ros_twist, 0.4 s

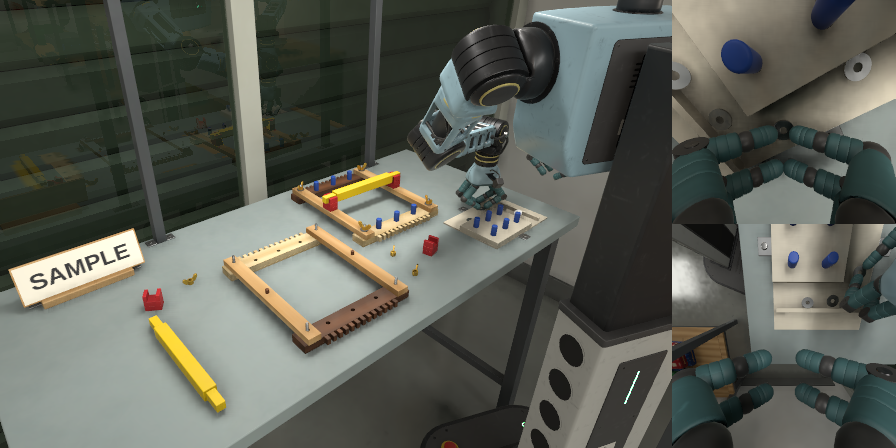R 338 -191 108, 0 1 -100, 92 39 0, 20, tips 19 -18 109, 19 18 109, -19 18 109, -19 -18 109. L 428 -50 -3, 0 0 -100, 14 99 0, 9, tips 19 12 109, 19 -13 109, -19 -8 109, -19 7 109. Base. Camera -582 696 641, 82 -27 -50, -31 -95 1

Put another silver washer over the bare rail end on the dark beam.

right_twist: {linear: {x: 0.000, y: 0.000, z: 0.000}, angular: {x: 0.00, y: 0.00, z: 0.00}}
right_gripper: {position: 0.020}
right_thumb: {thumb_x: 0.000, thumb_y: 0.000, thumb_z: 0.000}
right_index: {index_x: 0.000, index_y: 0.000, index_z: 0.000}
right_middle: {middle_x: 0.000, middle_y: 0.000, middle_z: 0.000}
right_ring: {ring_x: 0.000, ring_y: 0.000, ring_z: 0.000}
left_twist: {linear: {x: 0.000, y: 0.000, z: 0.000}, angular: {x: 0.00, y: 0.00, z: 0.00}}
left_gripper: {position: 0.000}
left_thumb: {thumb_x: 0.000, thumb_y: -0.012, thumb_z: -0.004}
left_index: {index_x: 0.000, index_y: 0.012, index_z: -0.005}
left_middle: {middle_x: 0.000, middle_y: 0.002, middle_z: -0.007}
left_ring: {ring_x: 0.000, ring_y: -0.004, ring_z: -0.007}
cmd_vel: {linear: {x: 0.000, y: 0.000}, angular: {z: 0.000}}
